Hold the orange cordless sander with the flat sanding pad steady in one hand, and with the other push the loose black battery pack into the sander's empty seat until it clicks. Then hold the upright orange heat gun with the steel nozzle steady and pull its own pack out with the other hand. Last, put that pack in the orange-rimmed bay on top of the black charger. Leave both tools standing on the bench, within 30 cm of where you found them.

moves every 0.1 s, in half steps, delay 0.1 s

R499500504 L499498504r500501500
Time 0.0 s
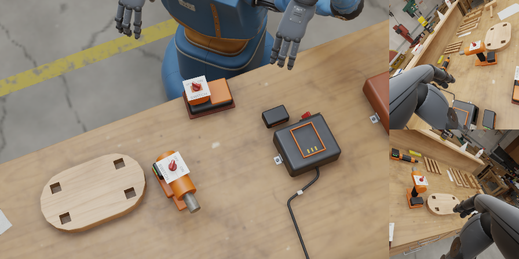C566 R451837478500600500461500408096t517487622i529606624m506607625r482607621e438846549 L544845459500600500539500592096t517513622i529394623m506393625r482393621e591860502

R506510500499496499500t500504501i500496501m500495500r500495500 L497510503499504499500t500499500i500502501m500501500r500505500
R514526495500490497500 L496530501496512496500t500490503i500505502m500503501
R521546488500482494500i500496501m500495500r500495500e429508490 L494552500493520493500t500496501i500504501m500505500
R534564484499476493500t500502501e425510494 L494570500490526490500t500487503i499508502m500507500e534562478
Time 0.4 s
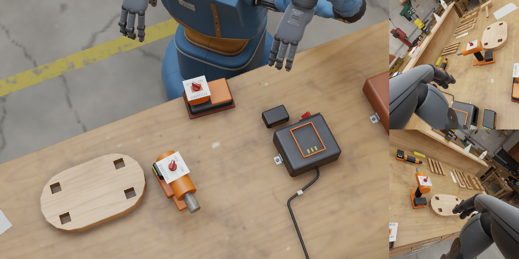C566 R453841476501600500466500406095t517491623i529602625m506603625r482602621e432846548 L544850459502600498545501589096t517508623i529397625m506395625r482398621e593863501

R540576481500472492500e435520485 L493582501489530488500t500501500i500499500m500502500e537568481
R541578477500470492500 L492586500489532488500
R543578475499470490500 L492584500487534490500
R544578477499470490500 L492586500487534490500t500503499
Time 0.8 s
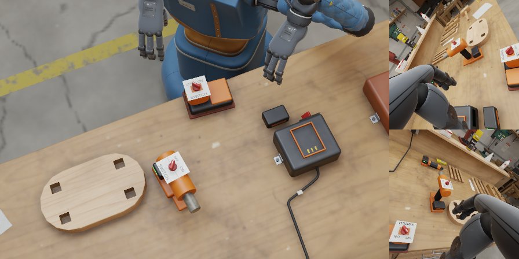C566 R462859471506600501487502401092t517492623i529601625m506601625r483601621e418850545 L543869457509599487565504576091t517506624i528400626m506398625r482398621e601877498

R543578478499470490500 L492586500489532488500
R541578477499470490500e479542467 L493586498490532490500
R540576478500472492500 L493588498490532490500
R537576481499474493500 L496590499489530488500
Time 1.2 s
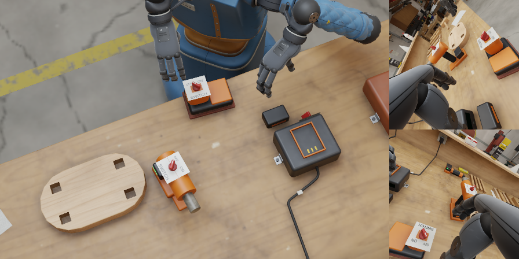C566 R472877465513599503510501401092t517492624i529601625m506601625r483601621e411859538 L541889456513596476582503557093t517508623i529399625m506398625r482398621e609890500

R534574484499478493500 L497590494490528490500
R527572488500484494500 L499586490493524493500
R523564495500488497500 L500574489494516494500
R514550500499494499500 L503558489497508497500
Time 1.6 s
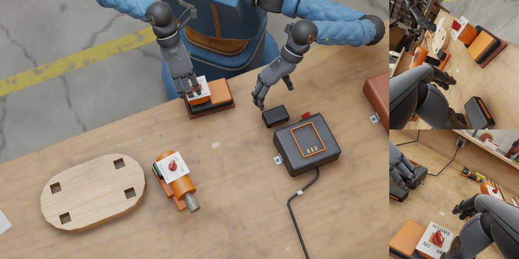C566 R480894461516599505525501403092t517492624i529601625m506601625r483601621e408869532 L541909454514593467592500540093t517508623i529399625m506398625r482398621e615901506

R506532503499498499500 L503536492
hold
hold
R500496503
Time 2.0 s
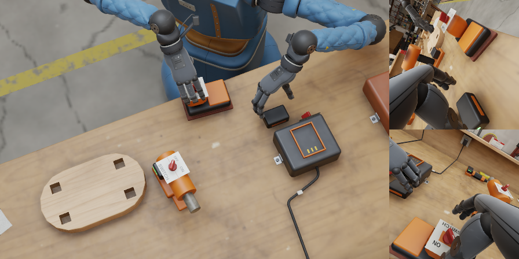C566 R481900461517598505527500404092t517492624i529601625m506601625r483601621e407873530 L541916452514593466593500538093t517508623i529399625m506398625r482398621e617905508

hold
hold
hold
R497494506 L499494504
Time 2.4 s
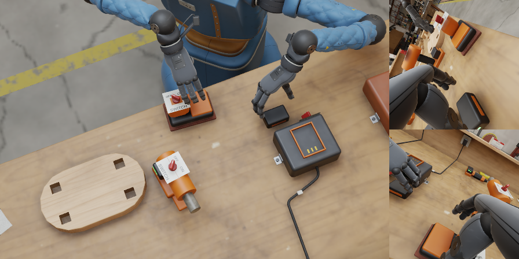C566 R482900461517598505527500404092t517492624i529601625m506601625r483601621e407873530 L541916452514593466593500538093t517508623i529399625m506398625r482398621e617905508

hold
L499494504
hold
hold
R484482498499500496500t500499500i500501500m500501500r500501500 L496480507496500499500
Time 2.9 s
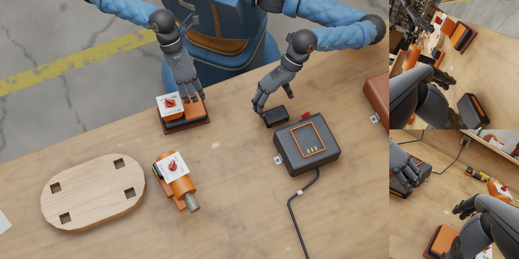C566 R481899461517598505527500404092t517492624i529601625m506601625r483601621e407873530 L541915452514593466593500538093t517508623i529399625m506398625r482398621e617905508

R468466495494498491500 L496464513492502497500
R444464488490498484500 L490462524486500494500
R427472482488498479500r500501500 L485474531480500491500
R416486479486496474500 L490504521480500491500
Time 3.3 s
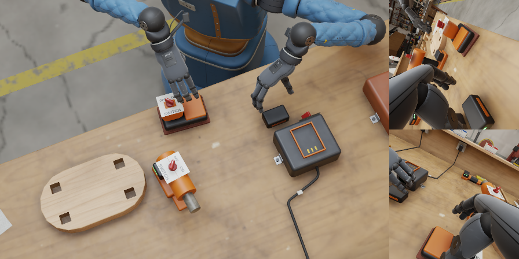C566 R475894459523597501528494404094t517491623i529602625m506602625r482602621e401874532 L540910454516590460593500537093t517508623i529399625m506398625r482398621e616903507

R416500476485496473500 L499534504485500493500
R430520476488498476500 L503540494492500497500
R451536478489498480500 L504528490
R480540486493498487500 L503514494
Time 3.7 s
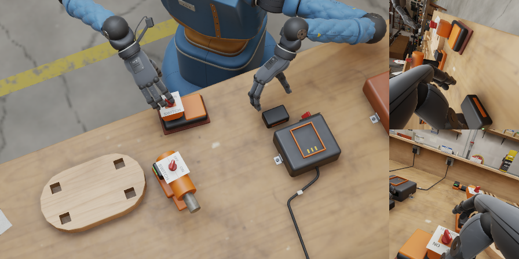C566 R458894453542591492528479406094t517492623i529602625m506602625r482602621e385886536 L540915455520584450593500538093t517508623i529399625m506398625r482398621e618905510

R501534496497498494500
R506518500499500499500 L500496503499500499500
L500496503
hold
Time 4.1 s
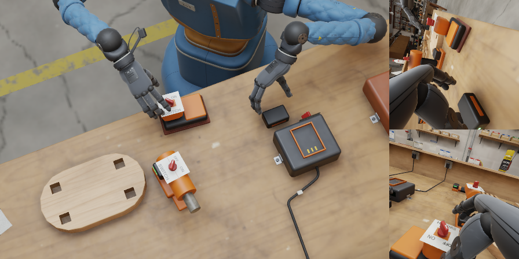C566 R456902451547588489527474407094t517492623i529602625m506602625r482602621e381893536 L540917454521584450593500538093t517508623i529399625m506398625r482398621e619906511

hold
hold
R508512500 L503510494
R517528497 L507522487
R520536498 L507528485
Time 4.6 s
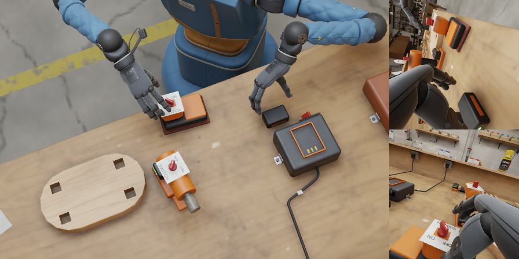C566 R457903450547588489527474407094t517492623i529602625m506602625r482602621e382894536 L540918453521584449593500538093t517508623i529399625m506398625r482398621e619907511

R518532499 L507526485
R517528500 L506524486
R516526499 L504522487
R514524500 L504520490
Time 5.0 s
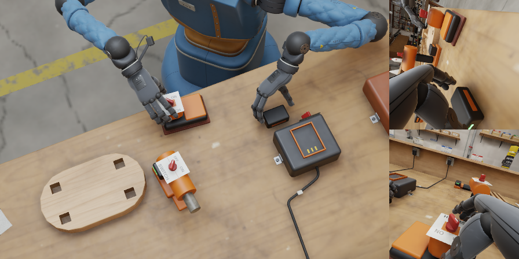C566 R461911449547588489527474407094t517492623i529602625m506602625r482602621e383897534 L542925449521584450593500538093t517508623i529399625m506398625r482398621e620908513

R511520500 L504516490
R507510502 L501508496
hold
L500496503
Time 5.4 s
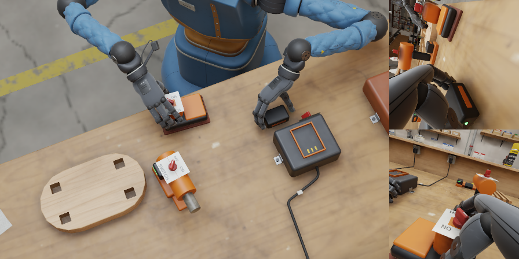C566 R464916449547588489527474407094t517492623i529602625m506602625r482602621e384899533 L543929447521584450593500538093t517508623i529399625m506398625r482398621e620909514

hold
Rt500504500i500497500m500497500r500498500 Lt500496500i500501499m500501499r500503500
Rt500510500i499492500m500492500r501492500 Lt500490500i499507499m500507499r501508500
Rt500513500i499489500m500488500r501488500 Lt500487501i500499500m500511500r501512500
Rt500511500i499490500m500488500r501489500 Lt500488500i500496499m500512500r501512500
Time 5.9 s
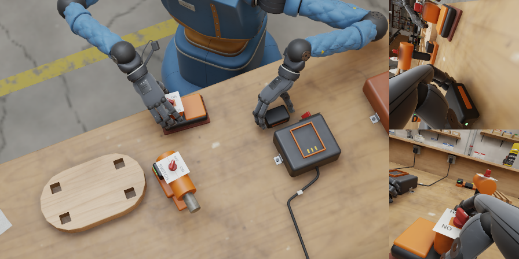C566 R464916449547588489527474407086t517496624i528598625m506599625r483600621e384899533 L543929447521584449593500538086t517504624i528402626m506400624r483401621e621909514

Rt500512500i499489500m500488500r501489500 Lt500497500m500512500r501511500
Rt500513500i499489500m500488500r501488500 Lt500494500i500505501m500501500r500499500
Rt500501500i499490500m500489500r501488500 Lt501479499i499514502m500504500
Ri500502500m500499500r500495500 Lt502463495i498521502m500506499
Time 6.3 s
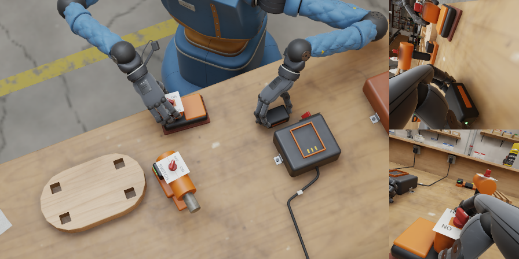C566 R464916449547588489527474407059t517508624i527585625m506584625r484584621e384899533 L543929447521584449593500538077t517498624i529399625m506409625r484414621e621909514

Rt500515499i500494499m500498499 Lt502462494i499519501m500511499
Rt501532496i499488499m500496499r500498499 Lt503461493i499518500m500515499r500501500
Rt503542491i498480497m500491498r500496499 Li499518500m500517499r500503500
Rt503540491m500490498r500495499 Li499518500
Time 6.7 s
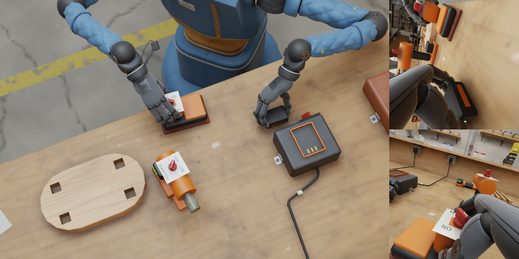C566 R464916449547588490527474407057t517509624i527584625m506582624r484580621e384899533 L543929447521584449593500538069t516493624i528407626m506407624r483409621e621909514

Rt503540490i498478497m500488498
hold
L499492504
R499500501 L497472503
R499502501 L494450503500504500500
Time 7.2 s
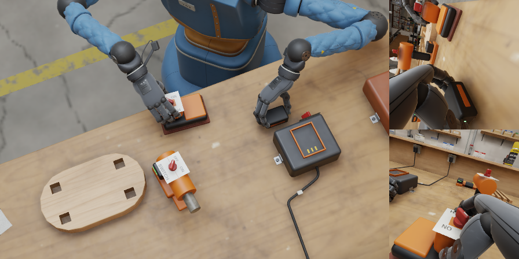C566 R464916449547588490527475407056t517510624i527583625m506581625r484580621e384899533 L543929447521584449593500538069t516492624i528407626m506407624r484412621e620909514

L483444505500516500500
L470450509500526500500
L462466509500532500500
L459480509500536500500
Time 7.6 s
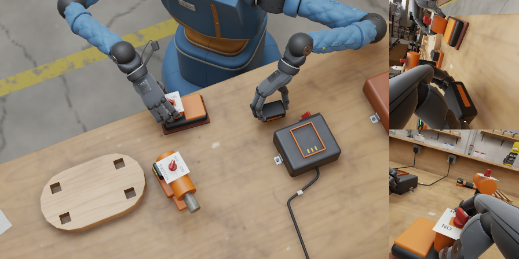C566 R464916449547588490527475407056t517510624i527583625m506582625r484580621e384899533 L540919448515584448596500527069t516492624i528407626m506407624r484412621e618906510

R500502503 L459486509499538501500t505462492
L459488509499538501500
L459488509500536500500
L457486508500536500500
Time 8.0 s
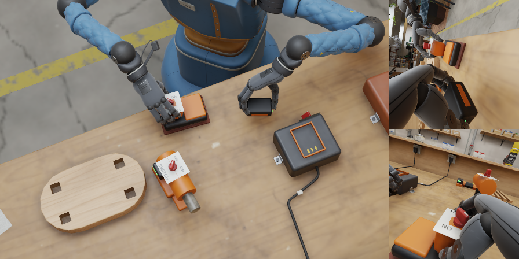C566 R464916449547588490527475407056t517510624i527584625m506582625r484580621e384899533 L530916449499584445600500498069t517492624i528407625m506407624r484412621e616904506

L459488509500538500500
L459488509500538500500e478484468
L457488508500536500500e475482468
L457488508500536500500e470484463
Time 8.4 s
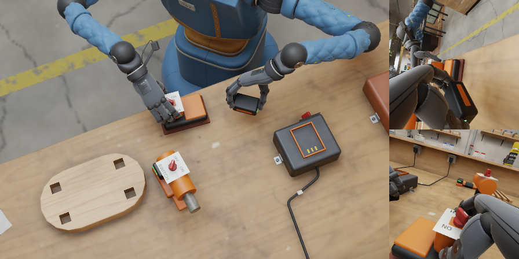C566 R464916449547588490527475407056t517510624i527583625m506582625r484580621e384899533 L520914451484584448595500470069t517492624i528407625m506407624r484412621e611902499

L460488508500536500500e467488463
L459486506500536500500e464488463
L457486508500536500500e460486461
L457488508500538500500e458490462
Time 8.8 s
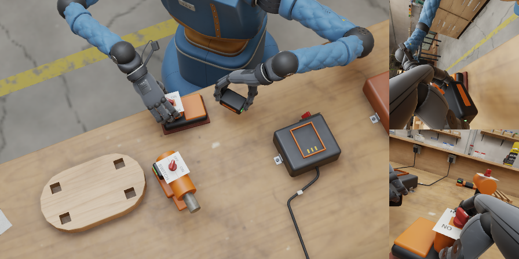C566 R464916449547588490527475407056t517510624i527584625m506582625r484580621e384899533 L510912452470584455583500444069t517492624i528407625m506407624r484412621e604898492

L459488506500538500500e451488461
L459488506500536500500
L457488508500536500500
L456490506500536500500
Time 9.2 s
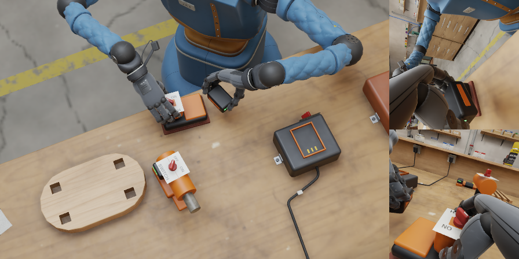C566 R464916449547588490527475407056t517510624i527584625m506582625r484580621e384899533 L501910453458584466563500423069t517492624i528407625m506407624r484412621e594896484

L455490505500536500500
L452492505499534501500
L449502502499530501500
L449512499499524499500e437496475
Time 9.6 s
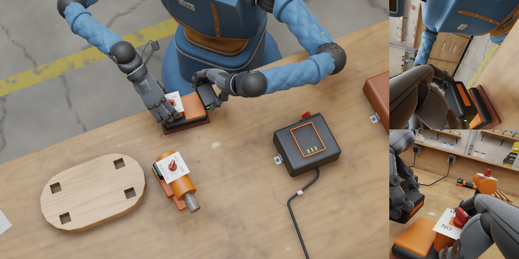C566 R464916449547588490527475407056t517510624i527584625m506582625r484580621e384899533 L490909454450584479540500408069t517492624i528407625m506407624r484412621e581895476

L455518496499514499500
L466518494
L483510497
hold
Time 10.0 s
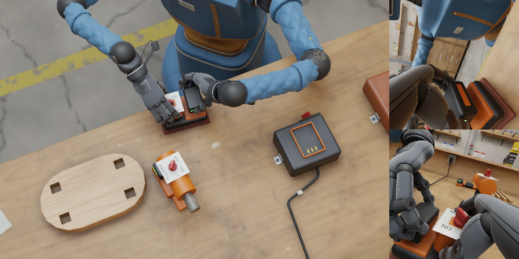C566 R464916449547588490527475407056t517510624i527584625m506582625r484580621e384899533 L481913453448584485528500404069t517492624i528407625m506407624r484412621e570895472

L500496503
hold
hold
L503502497
L504508493499498501500
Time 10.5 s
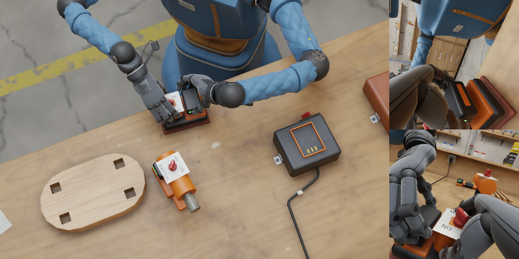C566 R464916449547588490527475407056t517510624i527584625m506582625r484580621e384899533 L480914453448584484528500404069t517492624i528407625m506407624r484412621e570895472

L501508496
L501508501
L500510503
R500502503 L500512503
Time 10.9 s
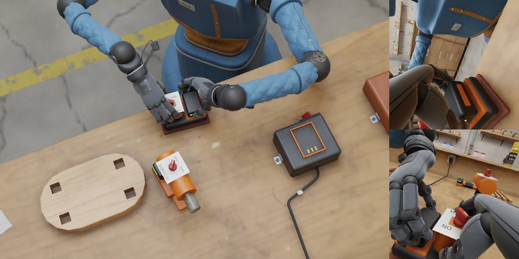C566 R464916449547588490527475407056t517510624i527584625m506582625r484580621e384899533 L480916452447583483529499404069t517492624i528407625m506407624r484412621e571897472

L499522501
L499530501
Lt504462493i499519501m500515499
hold
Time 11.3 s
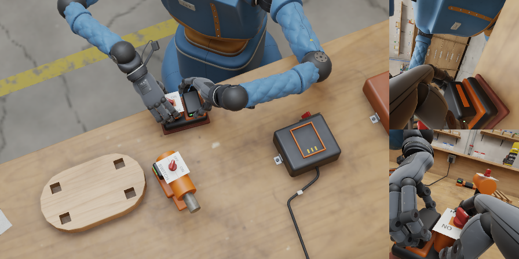C566 R464916449547588490527475407056t517511624i527584625m506582625r484580621e384899533 L481917452446582483530500405069t514492623i528407625m506407624r484412621e572898472

L497526500
hold
L497518500
L497508500
L497498500e490492498
L497492500e492490500
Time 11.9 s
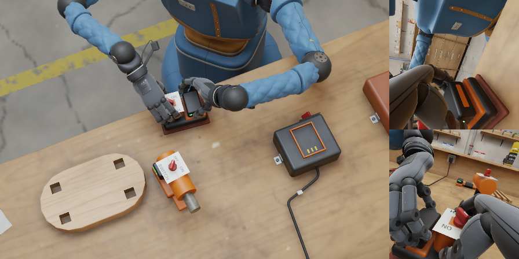C566 R464916449547588490527475407056t517510624i527584625m506582625r484580621e384899533 L481917452447583483530500405069t514492623i528407625m506406624r484412621e572898472

L499486501e490492498
L497484503
L499484504
hold
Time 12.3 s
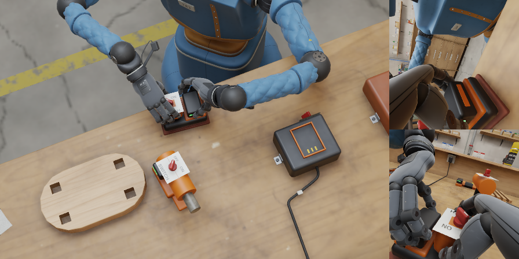C566 R464916448547588490527475407056t517510624i527584625m506582625r484580621e384899533 L480916452448584483529499404069t515492624i528406625m506406624r484412621e571896472

hold
hold
Rt501521498i499489500m500494499r500497500 L500492503t501481498i499510501m500508500
Rt500499500i500499500m500499500r500499500 Lt499500500i500501500m500501500
Ri500501500m500501500r500501500 Lt500501500i500499500m500499500r500499500
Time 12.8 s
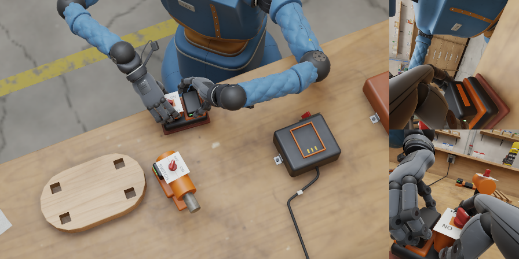C566 R464915448547587490527475407056t517510624i527584625m506582625r484581621e384899533 L480916452448583483529499404070t516492624i528406625m506406624r484412621e571896472

Rt500499500i500501500m500502500r500502500 Lt500501500i500498500m500498500r500498500
Rt500499500i500502500m500502500r500503500 Lt500501500m500498500r500497500
R500500503t500498500i500502500m500503500r500503500 Lt500502500i500497501m500497500r500496500
Rt500491499i501508500m500508500r499508500 Lt500510499i501492499m500492500r499492500
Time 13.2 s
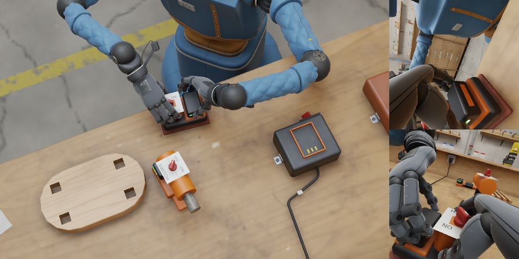C566 R464916449547588489527474407061t518507624i527587625m506584625r484582621e384899533 L480915452447583483529499404075t516495624i528404625m506404624r484410621e571896472

Rt499488500i501512500m500513500r499513500 Lt501516499i501492498m500490500r499490500
Rt499486500i501513500m500516500r499516500 Lt501513499r499491500
Rt500489499i501510499m500513499 Li500498499
Rt500494499i501506499m500507500r499508500 Lt500501500i500496499m500501500r500497500
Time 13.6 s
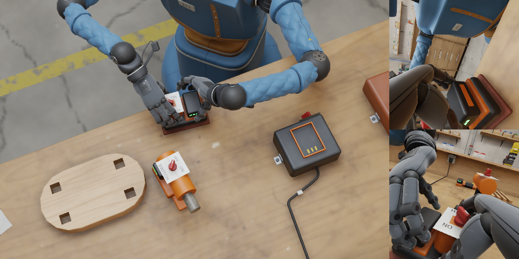C566 R464916449547588489527474407086t517495624i528599625m506597625r483596621e384899533 L480915452447583483529499404096t516509623i529398625m506394625r483400621e571896472

Ri500501500m500503500 Lt500499500i501495498m500503500
Lm500504500
Rr500501500 Lm500502500
R496490504 L504494504i500498499
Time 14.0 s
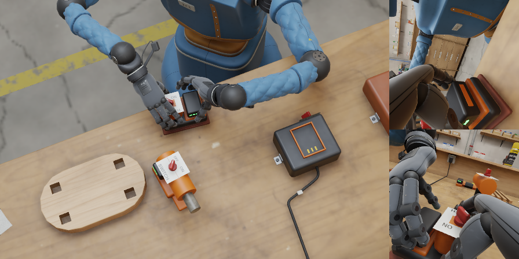C566 R464916449547588489527474407096t517489623i529604624m506604625r482603621e384899533 L480915452447583483529499404096t517509623i529396624m506396625r482397621e571896472

R489476505 L508490506
R481462507 L520474509
R476450509 L531452512500498500500
R473444518499498499500 L538434505500492500500
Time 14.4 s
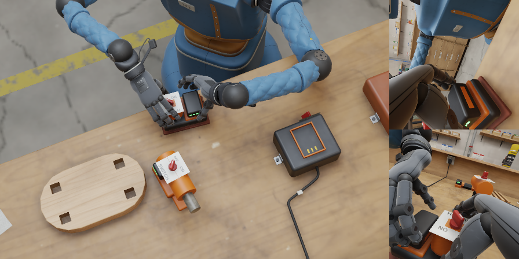C566 R462912449547588489527474407096t517489623i529603624m506604625r482604621e383898534 L483913452447583483529499404095t517509623i529398625m506397625r482397621e572895473

R471440528499498496500 L543424489500482500500i500497499e517470514
R472440543497496494500 L539424477501472501500i500498499e518470516
R479442562496492493500 L530432471500464503500i500499500e515472513
R479450570496492490500 L515446466501462501500e504476510
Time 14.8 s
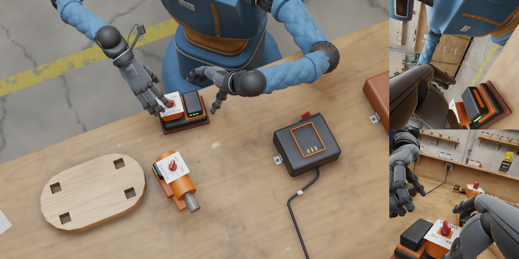C566 R456899455550586489528472408096t517489623i529603624m506604625r482604621e378893539 L492897450449583477542500409095t517509623i529398625m506397625r482397621e577889476

R480444575495492489500 L506450466500462503500
R483448575496490490500 L498456469500462503500
R485452570496490490500 L494462467500462503500
R485458559496492493500 L488468467500462503500
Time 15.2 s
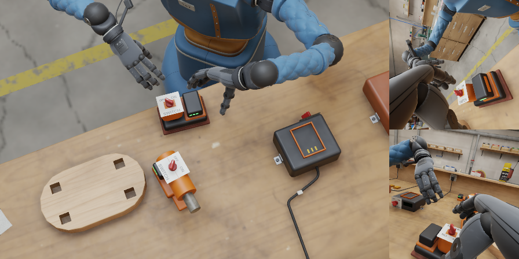C566 R452888471557582489531466411096t517489623i529603624m506604625r482604621e370894548 L494887441457583463566502425096t517509623i529398625m506397625r482397621e579884479

R488468545497494494500e483498525 L482474470500462503500
R495480530499496496500 L478476471500462503500
R498490513 L475478468500462503500e480476502
L472482468500464503500e477476502
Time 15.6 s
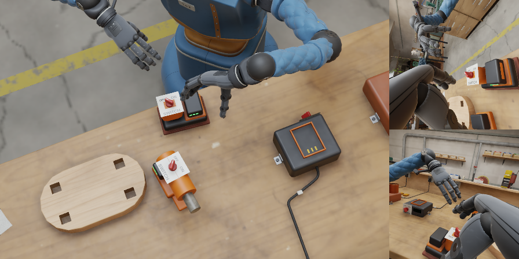C566 R449881480561579489533462414096t517489623i529603624m506604625r482604621e365893554 L491881433468582453585504448096t517509623i529397625m506397625r482397621e577880479

L471484470500464503500e473478501
L468488470500462503500e469478499
L464488471500462503500e463478499
L462488472500462503500e456474501
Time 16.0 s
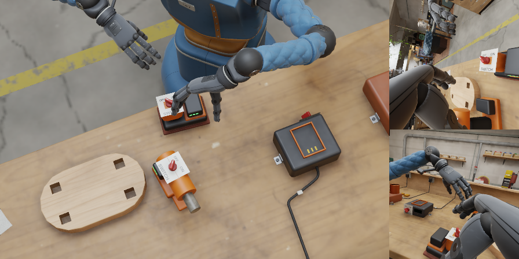C566 R449881480561579490534463414096t517489623i529603624m506604625r482604621e365893554 L484878425481582446597506475096t517509623i529397625m506397625r482397621e571874480

L461490471500462503500
R500498503 L460492470500462503500
L460494470500464503500
L458496468500464503500
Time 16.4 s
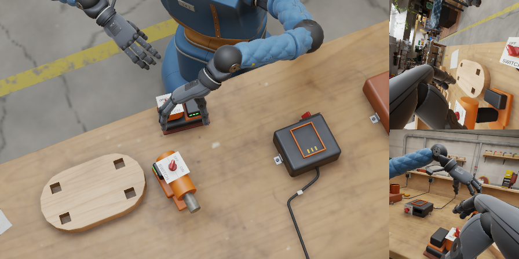C566 R449881481561579490534463414096t517489623i529603624m506604625r482604621e365893554 L476876418496583444600508504096t517509623i529397625m506397625r482397621e561868481

L457500467500462503500
L460508464500462503500
L464516457500464503500e416498503
L474526459500470503500
